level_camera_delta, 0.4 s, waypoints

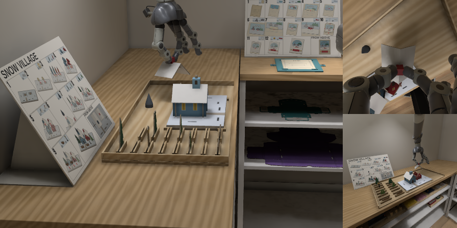R -8 373 1778, 8 100 1, 71 -6 70, 7, tips 0 -16 175, 30 98 175, 0 14 178, -30 96 175. Base. Camera 531, -1 31 95, 100 2 0

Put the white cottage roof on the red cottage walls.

R528483452497468496493t500527485i500497501m500458473r500499500 B500500500
